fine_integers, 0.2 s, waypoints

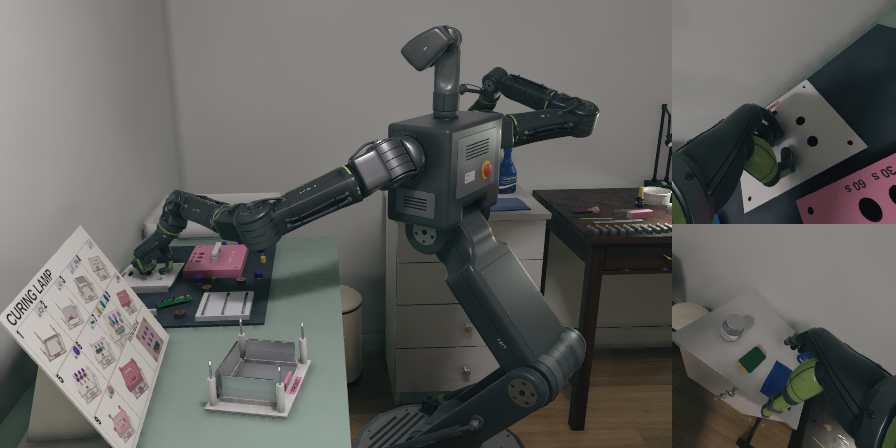R 221 -565 258, 2 -1 -100, 74 -67 2, 96, tips 15 -12 123, 21 106 124, 4 106 125, -13 107 122, -28 104 102. L 594 473 15, -2 -7 -100, -79 -61 5, 7, tips 18 -32 107, 18 -65 108, 6 -43 66, -9 -40 59, -21 -40 54. Base. Camera -754 1397 661, 59 -74 -31, -78 -62 -2
22055,-56546,25799,28536,12747,208,9600,1501,-1208,12305,2111,10567,12423,395,10635,12531,-1254,10673,12161,-2816,10439,10221,59351,47306,1529,27645,-13463,209,718,1781,-3185,10663,1812,-6470,10806,634,-4338,6611,-934,-3982,5904,-2120,-4007,5361,0,0,0

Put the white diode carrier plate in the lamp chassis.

22102,-56513,25811,28532,12744,194,9600,1492,-1200,12307,2113,10562,12425,393,10631,12533,-1256,10666,12164,-2816,10434,10224,59385,47300,2041,27637,-13458,202,0,2154,-6210,8521,2468,-3357,8426,634,-4386,6411,-985,-4089,5689,-2109,-4082,5263,3,3,-2
